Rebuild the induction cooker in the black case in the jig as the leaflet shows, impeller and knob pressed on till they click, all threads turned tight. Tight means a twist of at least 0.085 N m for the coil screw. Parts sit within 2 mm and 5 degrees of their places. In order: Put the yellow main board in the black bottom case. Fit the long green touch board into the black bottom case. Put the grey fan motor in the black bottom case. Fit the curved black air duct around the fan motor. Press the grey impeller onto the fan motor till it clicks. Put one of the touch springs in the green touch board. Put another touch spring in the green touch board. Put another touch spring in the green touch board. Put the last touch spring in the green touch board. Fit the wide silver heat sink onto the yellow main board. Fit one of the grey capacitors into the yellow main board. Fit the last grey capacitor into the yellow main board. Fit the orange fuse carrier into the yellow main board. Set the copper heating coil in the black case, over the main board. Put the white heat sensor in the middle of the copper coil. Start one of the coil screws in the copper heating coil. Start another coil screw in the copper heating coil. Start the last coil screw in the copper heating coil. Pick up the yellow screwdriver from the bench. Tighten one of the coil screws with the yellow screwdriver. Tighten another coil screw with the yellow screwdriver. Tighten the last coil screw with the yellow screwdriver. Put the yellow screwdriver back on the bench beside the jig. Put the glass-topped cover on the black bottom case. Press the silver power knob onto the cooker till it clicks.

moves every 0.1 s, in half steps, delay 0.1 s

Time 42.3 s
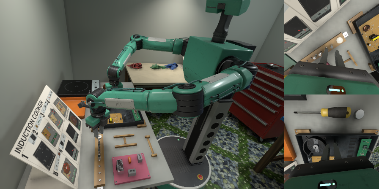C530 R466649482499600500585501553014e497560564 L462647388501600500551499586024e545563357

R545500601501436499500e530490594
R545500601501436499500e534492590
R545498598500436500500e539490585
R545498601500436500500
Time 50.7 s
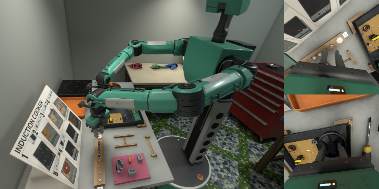C530 R448656465499600501473499596040e494567539 L462647388501600500551499586024e545563357

R496450557500474500500e499472551
R496474590500458500540e503484572
R492490609500450500500e510492585
R492496609500448500500e515500584
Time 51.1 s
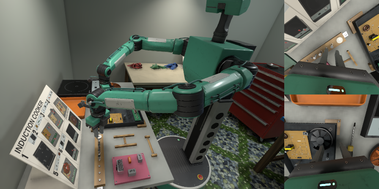C530 R447649482499600501448499585074e495561555 L462647388501600500551499586024e545563357

R493500607500448500500e516500577
R493500607501450499500e519498571
R492498609501448499500e522500568
R493498610500448500500e525498568
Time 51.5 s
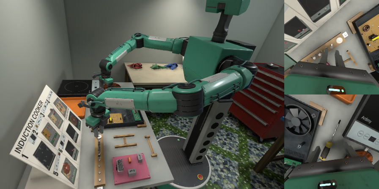C530 R444650506499600501419499558080e500560573 L462647388501600500551499586024e545563357

R493500610500448500500
R493498607500448500500
R492498609500448500500
R493498607501448501500e530500551
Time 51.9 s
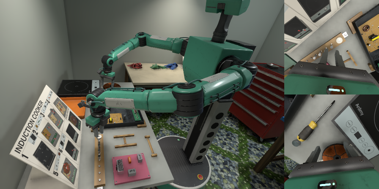C530 R443650530499600500403499522080e507560589 L462647388501600500551499586024e545563357

R493498607501446501500e526498544
R493498607500448500500e525502540
R492500606501448499500e529508539
R490498605501448501500e528502534
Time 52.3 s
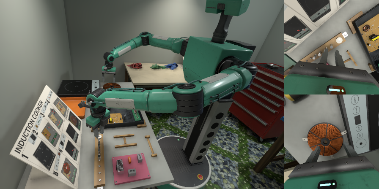C530 R440650555500600501402500482080e515560600 L462647388501600500551499586024e545563357

R496508585501458501500
R498514561500470500500
R498508530500484500500
hold
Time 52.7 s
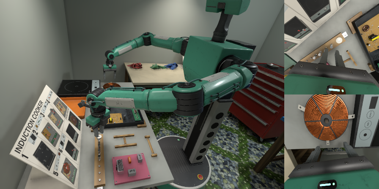C530 R439652569500600500409500459080e519561605 L462647389501600500551499586024e545563358

hold
hold
R503498500 L503516500
L501536499
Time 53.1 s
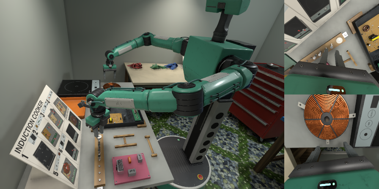C530 R439652569499600501409500459080e519561605 L462648388501600500551499586024e545564358

L503544497
L503536497
L504530499
L503524500
